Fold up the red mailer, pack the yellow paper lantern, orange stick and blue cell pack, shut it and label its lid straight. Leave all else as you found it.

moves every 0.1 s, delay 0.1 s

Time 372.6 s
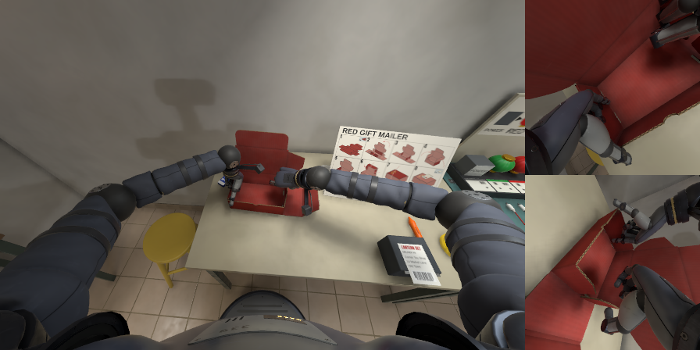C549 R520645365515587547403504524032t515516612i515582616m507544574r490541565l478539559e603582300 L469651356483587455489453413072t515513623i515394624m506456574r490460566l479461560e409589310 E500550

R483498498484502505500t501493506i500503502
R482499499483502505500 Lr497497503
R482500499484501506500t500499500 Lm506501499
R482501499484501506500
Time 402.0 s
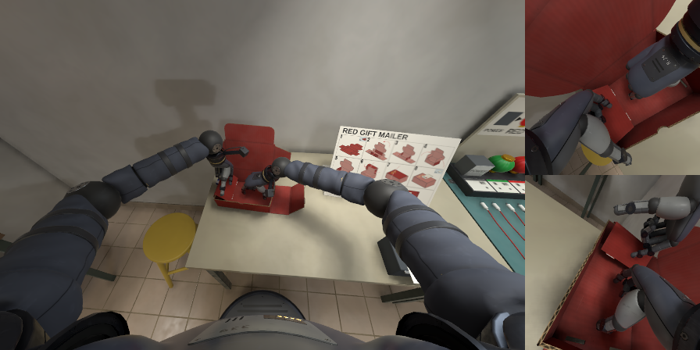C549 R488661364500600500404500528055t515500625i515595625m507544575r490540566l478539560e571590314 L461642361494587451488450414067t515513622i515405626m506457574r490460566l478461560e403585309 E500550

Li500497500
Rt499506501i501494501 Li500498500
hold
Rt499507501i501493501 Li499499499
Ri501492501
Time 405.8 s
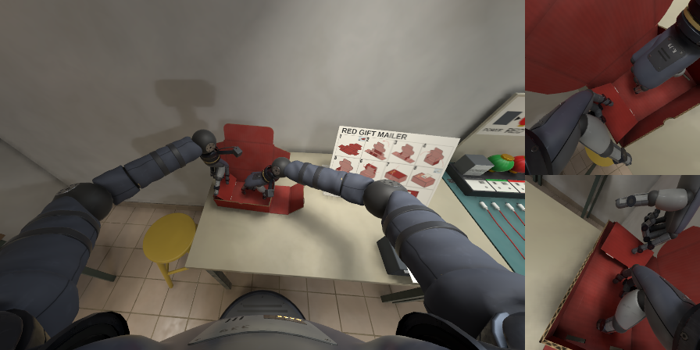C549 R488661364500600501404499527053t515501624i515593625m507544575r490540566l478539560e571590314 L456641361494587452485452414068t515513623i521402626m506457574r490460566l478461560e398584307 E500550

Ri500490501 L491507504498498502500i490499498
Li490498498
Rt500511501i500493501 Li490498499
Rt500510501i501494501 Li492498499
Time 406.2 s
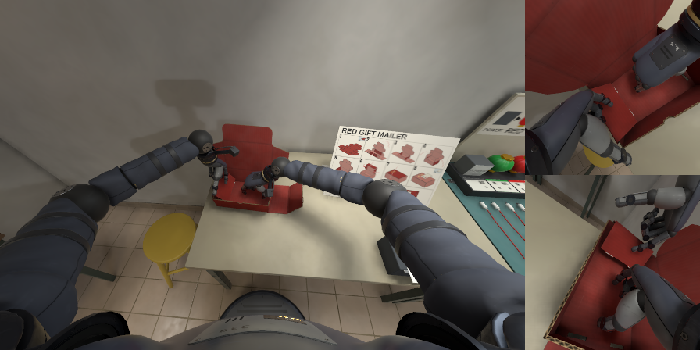C549 R488661365500600501404500528047t515504624i515589625m507544575r490540566l478539560e570590314 L455641362495587452484452414067t515513623i519404626m506457574r490460566l478461560e397584307 E500550

Ri501495501 Li491498499
Rt500508500i501496500
R505522498t500506500i500497500 Li492497498
Rt501504500i501498500
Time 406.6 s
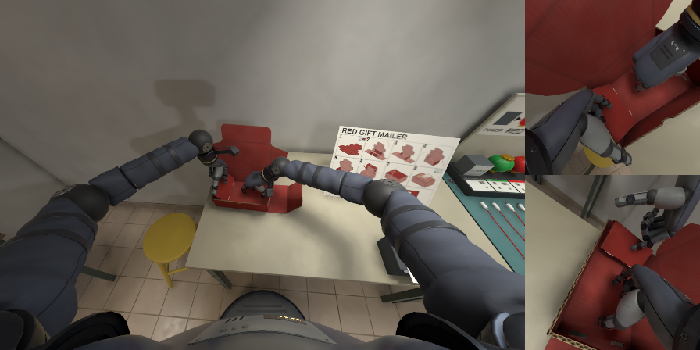C549 R488661365500600501404500528044t515507625i515589626m507544575r490540566l478539560e570590314 L455641362495588452484452414067t515513623i515405626m506457574r490460566l478461560e397584307 E500550

Rt501501501 Li494496498
Rt502499501i501498501 Li494495498
Rt502498501i500498501
Rt502496500 Li495495498
Rt503495500i500500501 L494507504
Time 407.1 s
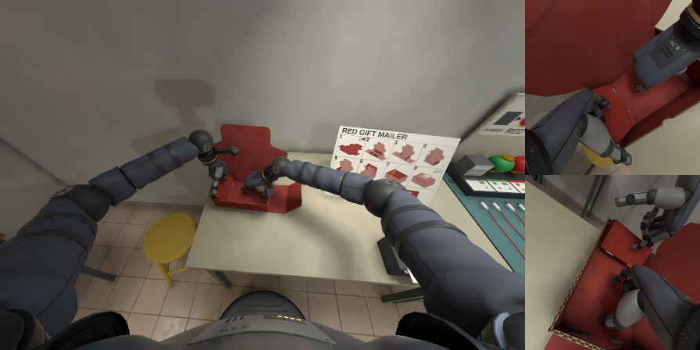C549 R488661365500600501404500528043t515509625i515589626m507544575r490540566l478539560e570590314 L455641362495587452484452414067t515513622i514405626m506457574r490460566l478461560e397584307 E500550

Rt503493500i500501500 Li495495498
Rt503492500
Rt503491500i500502499 Li496493498
Rt502489499i500503499
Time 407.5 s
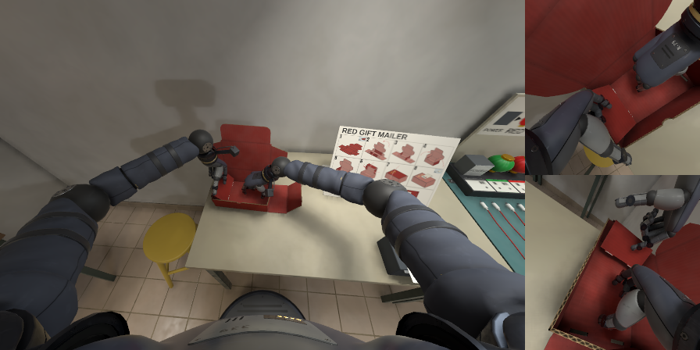C549 R488661365500600501404500527043t515508625i515589626m507544575r490540566l478539560e570590314 L455641362495587452485452414067t515513622i514406626m506457574r490460566l478461560e398584307 E500550

R505522497t502488499i500504499
Rt502487499
Rt502487499i500505500 Li496492497
Rt502486499i500506500
Rt502484499i500507500 Li497491497
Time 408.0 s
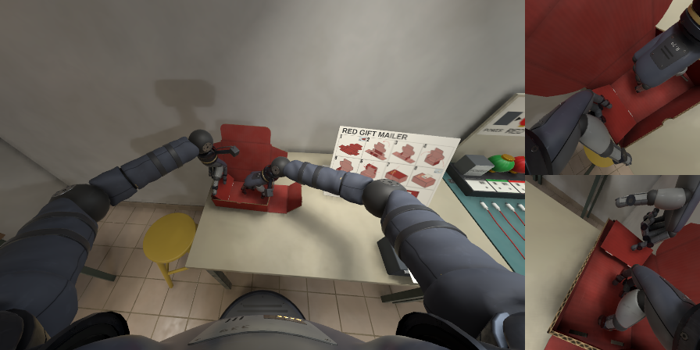C549 R488661365500600501404500527044t515507624i515588625m507544575r490540566l478539560e570590314 L455641362495587452485452414067t515513622i515406626m506457574r490460566l478461560e398584307 E500550

Rt501486498i500508499
hold
Li497492498
Rt502496500i500502500 Li497493498
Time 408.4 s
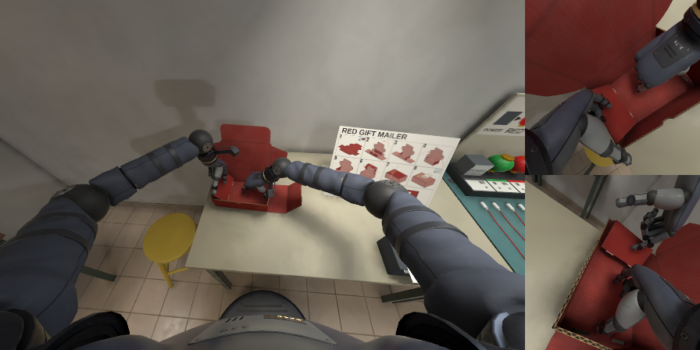C549 R488662364499600501404499527059t515495623i515594625m507544575r490540566l478539560e571590314 L455641362494587452485452414067t515513622i515405626m506457574r490460566l478461560e397584307 E500550

Rt502502501
Rt501504501i500500501
Rt501506501i501499501 Li496494498
Rt501507501
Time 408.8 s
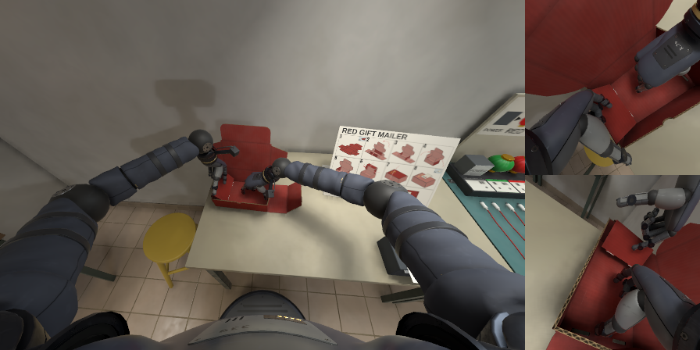C549 R488662364499600501404499527062t516493623i515596625m507544575r490540566l478539560e571590314 L455641362494587452485452414067t515513622i516405626m506457574r490460566l478461560e398584307 E500550

Rt500508501i500497500
Rt500509501i500496500
Rt500510501i500495500 Li497495499
Rt500511501i500494501
Rt499513501i500492501 Li497496499
Rt499514501i500491502
Rt499515501i500490502
Rt499516501i500489502
Rt499517501i500488502
Rt500518501i501487502
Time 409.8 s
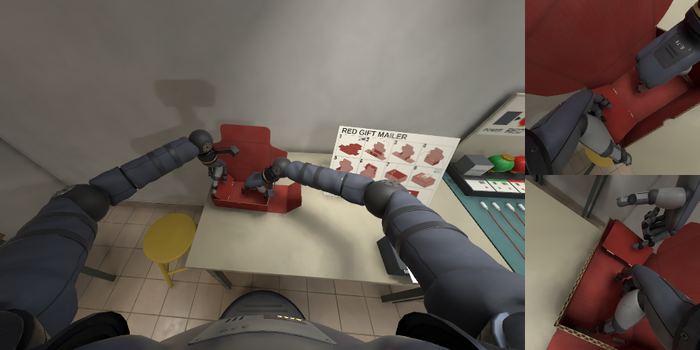C549 R488662364500600501404500527060t516496624i515597625m507544575r490540566l478539560e571590314 L454641362494587452485452414067t515513622i516406626m506457574r490460566l478461560e397584307 E500550

Rt499519501i501486502
Rt499520501i501485502
Rt499521500i501484501 Li497496499
Rt500520500i501484501
Rt501519500 Li496497499
hold
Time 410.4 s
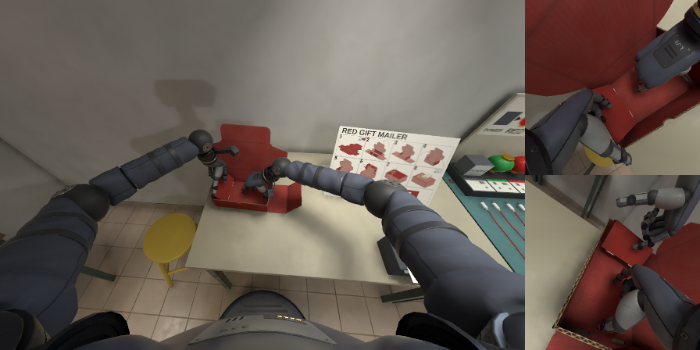C549 R488661364500600501404500528052t514502624i515593625m507544575r490540566l478539560e571590314 L455641362494588452485452414067t515513622i516406626m506457574r490460566l478461560e398584307 E500550

hold
Rt502512501
Rt502510501
Rt503507501i500494500
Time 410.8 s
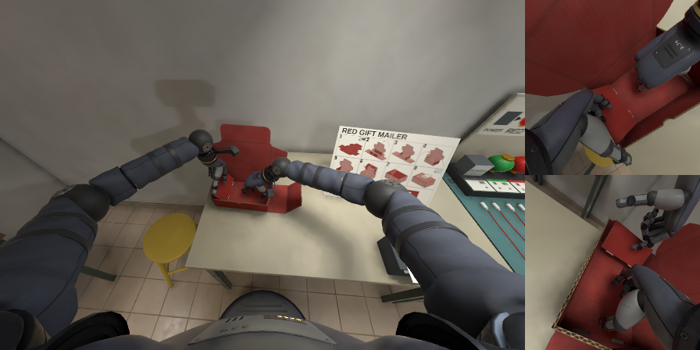C549 R488661364499600501404499527043t513508624i516588626m507544575r490540566l478539560e571590314 L454641362494588452485452414067t515513622i516406626m506457574r490460566l478461560e397584307 E500550

Rt503506501
Rt503504501i499497500
Rt504503501i500499500
Rt505501501i500501501
Rt505500501i500502501
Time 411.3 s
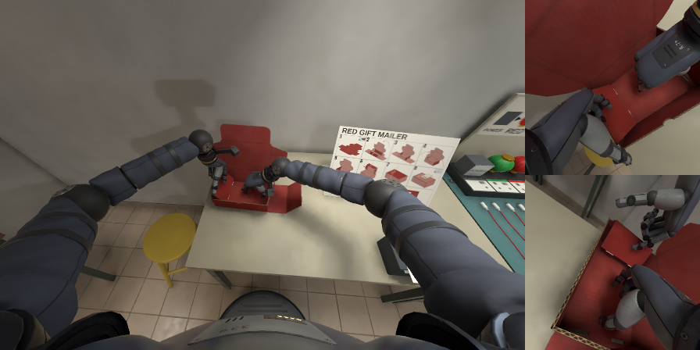C549 R488661365500600501404500527042t514508625i515585625m507544575r490540566l478539560e571590314 L455641362494588452485452414067t515513622i516406626m506457574r490460566l478461560e398584307 E500550

Rt504499501i499504501
Rt504497501i499506500 Li497496499
Rt504496500i499507499
Rt504494500i499509499
Rt504493499i499510498
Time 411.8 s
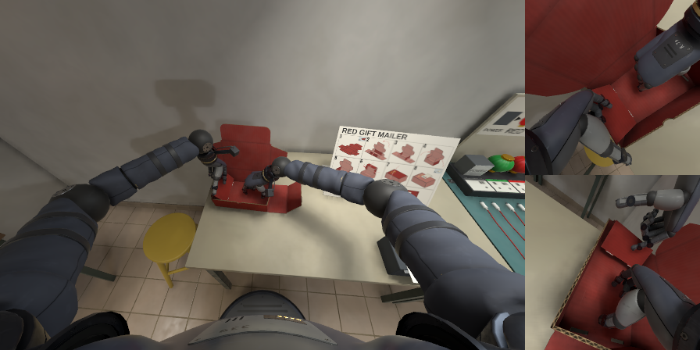C549 R488661365500600501404500527041t514508625i515585626m507544575r490540566l478539560e571590314 L455641362494588452485452414067t515513622i515406626m506457574r490460566l478461560e398584307 E500550

Rt503492499i499511498
Rt503491499i500505499
Rt503491500i500501500
Rt503491500 Li496495498
Rt503490500 Li496494498
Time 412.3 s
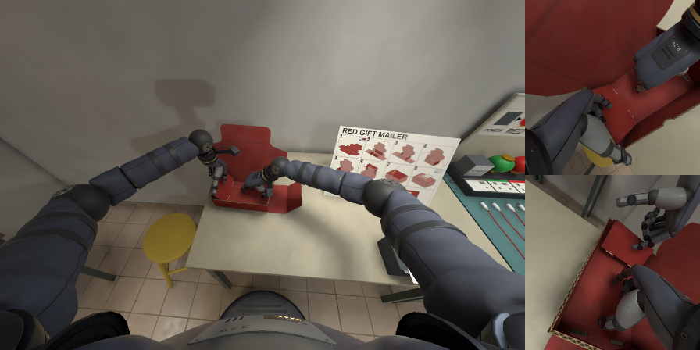C549 R488661365501600501404500527047t514506624i515593625m507544575r490540566l478539560e570590314 L455641362494588452485452414066t515513622i516406626m506457574r490460566l478461560e398584307 E500550

Rt503489499
Rt503488499
Ri501501501
Rt503487499
hold
Rt502490499
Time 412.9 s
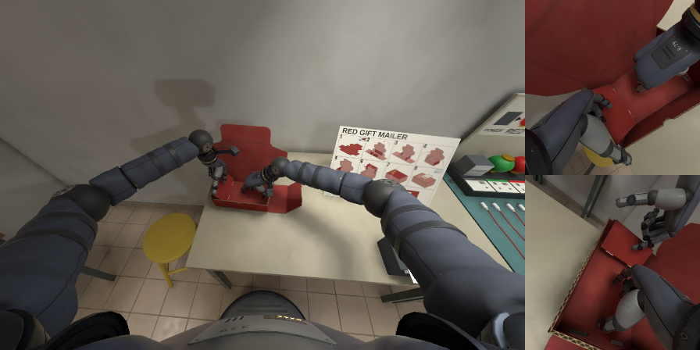C549 R488661365500600501404499527052t515501624i515593626m507544575r490540566l478539560e571590314 L455641362494587452485452414067t515513622i516406626m506457574r490460566l478461560e398584307 E500550

Rt501494499
Rt501496500i501499500 Li497495499
Rt501500500i501498500 L498505502498499502500
Rt501502500 L503502500499499504500
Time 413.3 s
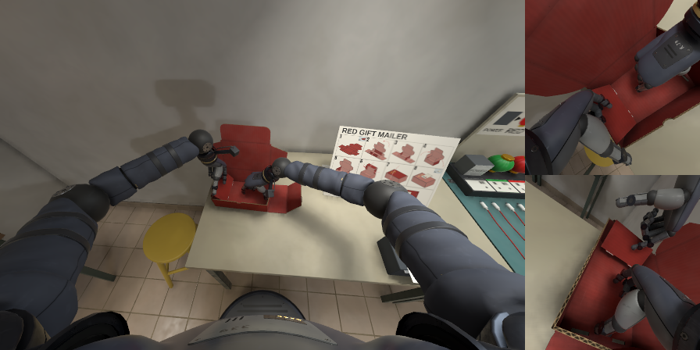C549 R488662364499600501404498528061t516494624i515594626m507544575r490540566l478539560e571590314 L455641362494587452485452414067t515513622i515406626m506457574r490460566l478461560e398584307 E500550

Rt500503500 L509502500500501507500
Rt500505501i501497500 L514505500501504511500
R503514498t500507501 L514506501502505511500
R499499499t500508501 L508504502501503506500i501497499
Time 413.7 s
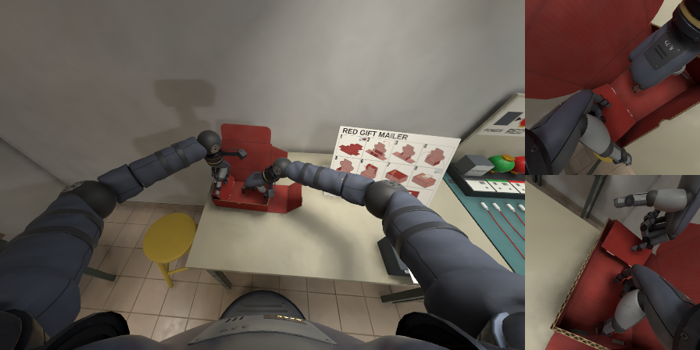C549 R488662364499600501404499528061t516494623i515595625m507544575r490540566l478539560e572590314 L458642360484587453488451414069t515513622i513401625m506457574r490460566l478461560e402584309 E500550

R496489500t500509501i501495501 Li502495499
R496488500t499505501 L499501501500500500500i503494499
Rt499501500i499500500 Li502494498
Li501496498
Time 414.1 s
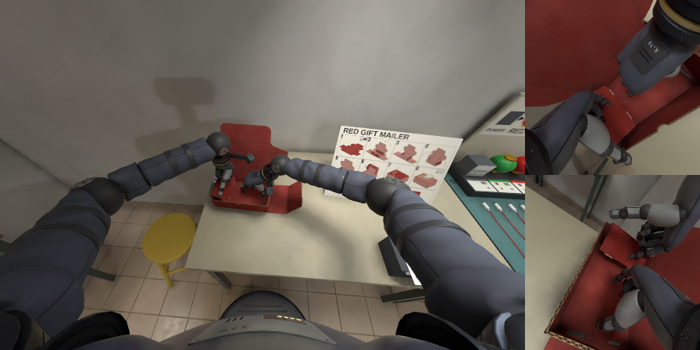C550 R487658363500600500404500527050t516502625i516591625m507544575r490540566l478539560e572588313 L460642360478586455488451413071t515513623i515397624m506457574r490460566l478461560e405583309 E500550

R500500501t499499500 Li501497498
Ri500501500
L500501499i500501501
L500501497i500504502
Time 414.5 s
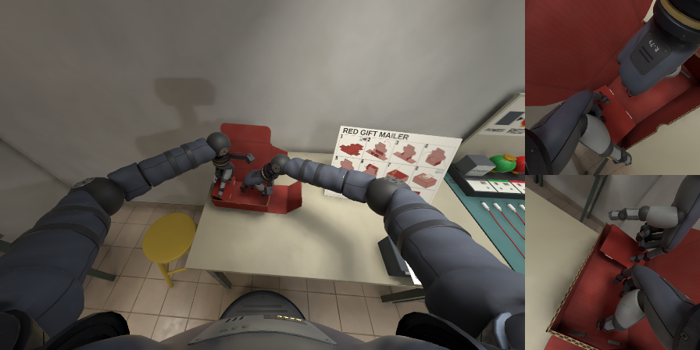C550 R487658363500600500404500527052t515501625i515592625m507544575r490540566l478539560e572588313 L460642360478586455488452413072t515512623i516394622m506457574r490460566l478461560e405583309 E500550

R499500500 L500501497i500507502
L500501498i500508502
Li499506501
R500501500 Li499505501
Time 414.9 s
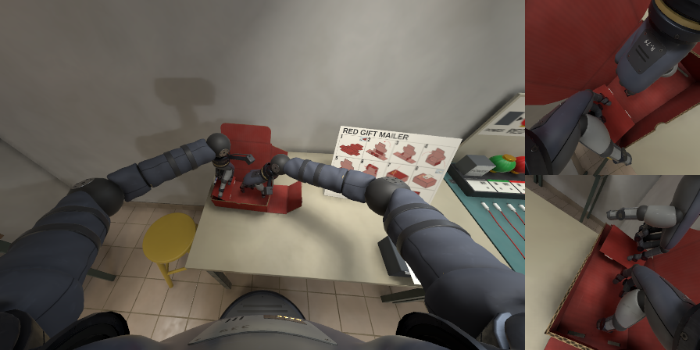C550 R487658363500600500404500527052t515501625i515592625m507544575r490540566l478539560e572588313 L460643359478586455488452413069t515512623i516400625m506457574r490460566l478461560e404584309 E500550

Li499504501
Li500503501
Rt505503500i500503500m500500501 Li500503501
Rt532521499i502515497m499499515r500499505l501500501
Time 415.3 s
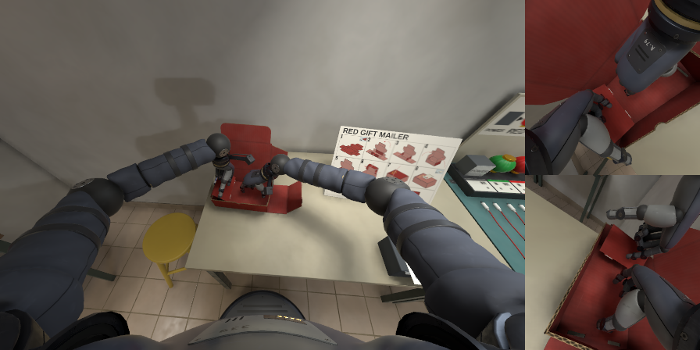C550 R487658363500600500404500527052t515501625i515592625m507544575r490540566l478539560e572588313 L460643359478586455488452413067t515513623i515405626m506457574r490460566l478461560e404584309 E500550

Rt554547486i506534487m497529545r498509534l500500514
Rt551570468i509544475m497582543r494552553l492522540
Rt518578454i509532479m499602514r492596531l483564536
Rt488561461i506516486m501578486r494590502l479579511 Li500499500
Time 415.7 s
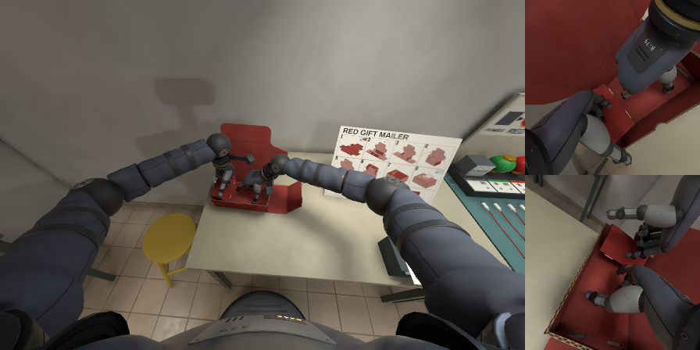C550 R487658363500600500404500527040t568542613i520624614m504571621r488549602l479540578e572588313 L460643359478586455488452413066t515513622i516407627m506457574r490460566l478461560e404584309 E500550

Rt479535477i504507493r498556478l487562486 Li500493499
Rt488513492i501498502m500507494l496526484 Li500489498
Rt498497505i499461519m500480512r501497502l500506495 Li500489497
Rt499483516i495414506m500422513r503447520l503478514 Li500492497
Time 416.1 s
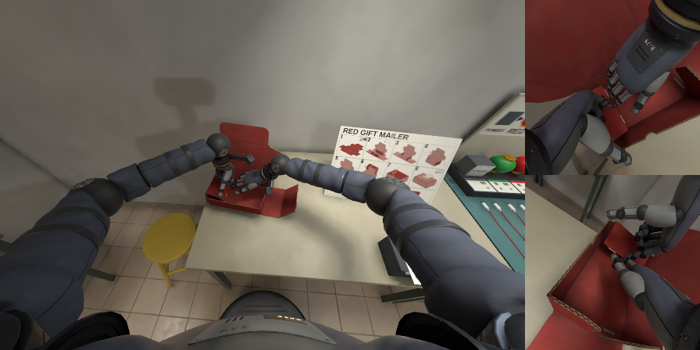C550 R487658363500600500404500527027t558603574i527641600m504647608r482641601l459620588e572588313 L460643359478586455488452413069t515513622i515400626m506457574r490460566l478461560e404584309 E500550

Rt490472523i494409465m501396475r507403497l512434511 Li500494498
Rt479469520i496443445m501421442r507409455l518419477 Li500495498
Rt479478512r508450441l514443452 Li500497499
Rt487489504r503491462
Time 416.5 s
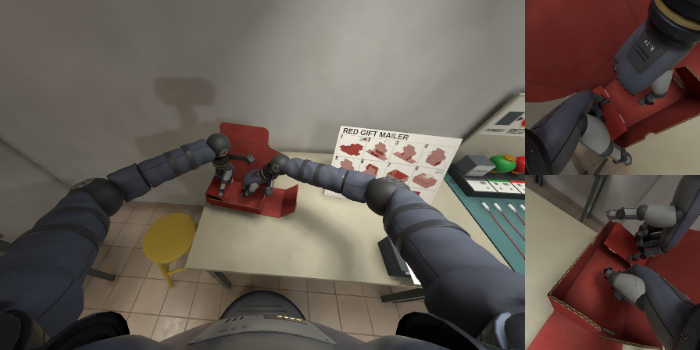C550 R487658363500600500404500527000t548578597i521542579m505543591r488547600l470556598e572588313 L460643359478586455488452413072t515513623i515394624m506457574r490460566l478461560e404584309 E500550

Rt496496502i500500496m500501493r499500486l503500482 Li499500500
Rt499498501r499500494l501501495
Rt499498501 Li500501500
Rt499499500
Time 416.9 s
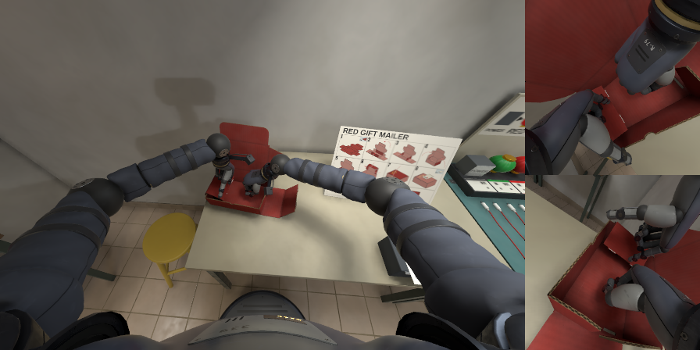C550 R487658363500600500404500527000t536567602i520542564m505541565r490537560l478537555e572588313 L460643359478586455488452413073t515512623i515393623m506457574r490460566l478461560e404584309 E500550

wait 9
Li500502500
Li500503501
Li500501501
Li500499500
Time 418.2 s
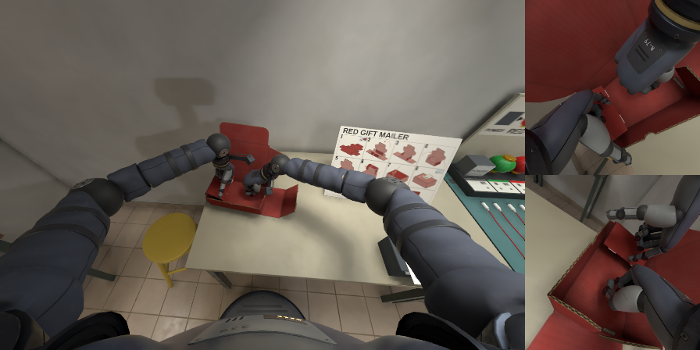C550 R487658363500600500404500527000t535565602i520542564m505541564r490537558l478538554e572588313 L460643359478586455488452413071t515512623i515396624m506457574r490460566l478461560e404584309 E500550

hold
Li500499500
hold
hold
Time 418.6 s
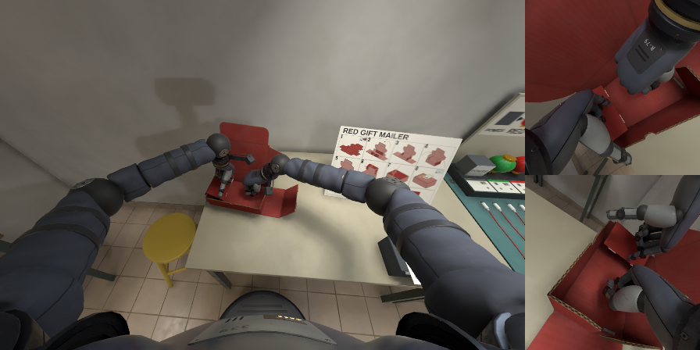C550 R487658363500600500404500527000t535565602i520542564m505541564r490537558l478538554e572588313 L460643359478586455488452413070t515512623i515398625m506457574r490460566l478461560e404584309 E500550

Li500498499
Li500498499
hold
hold
